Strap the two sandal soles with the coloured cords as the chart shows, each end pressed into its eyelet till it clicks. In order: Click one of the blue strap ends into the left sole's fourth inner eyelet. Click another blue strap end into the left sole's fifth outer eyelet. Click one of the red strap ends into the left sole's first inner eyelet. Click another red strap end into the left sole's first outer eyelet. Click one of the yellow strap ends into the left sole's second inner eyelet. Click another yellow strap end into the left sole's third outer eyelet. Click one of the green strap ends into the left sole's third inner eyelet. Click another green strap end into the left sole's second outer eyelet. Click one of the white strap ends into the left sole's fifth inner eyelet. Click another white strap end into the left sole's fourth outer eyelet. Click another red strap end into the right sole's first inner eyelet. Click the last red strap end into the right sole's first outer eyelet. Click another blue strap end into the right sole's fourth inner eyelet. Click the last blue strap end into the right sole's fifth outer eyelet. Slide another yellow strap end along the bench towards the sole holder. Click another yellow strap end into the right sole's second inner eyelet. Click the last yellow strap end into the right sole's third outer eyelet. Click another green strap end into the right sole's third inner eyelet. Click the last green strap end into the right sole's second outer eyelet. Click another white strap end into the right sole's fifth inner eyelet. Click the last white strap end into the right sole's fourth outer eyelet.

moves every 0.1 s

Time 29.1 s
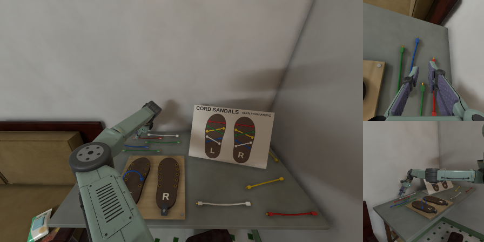C532 R433629415445580524497470595023e442573311

R502520537505500515500
R499523525504500509500
R496519514502500505500
R497513505501501502500
R498506501
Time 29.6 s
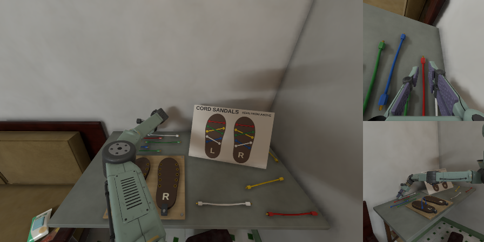C532 R433637425436572526501466594023e454580321

R499503500
hold
hold
hold
hold
R494502501500499500500
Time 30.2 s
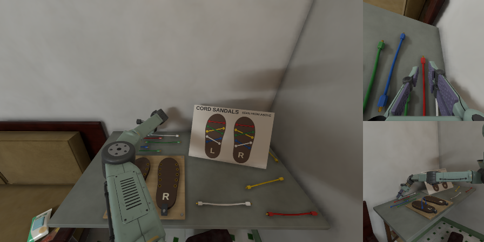C532 R432638425436572527501466594023e454581321

R487505502
R482509503
R480511504
R484511505500499500500
R490509504
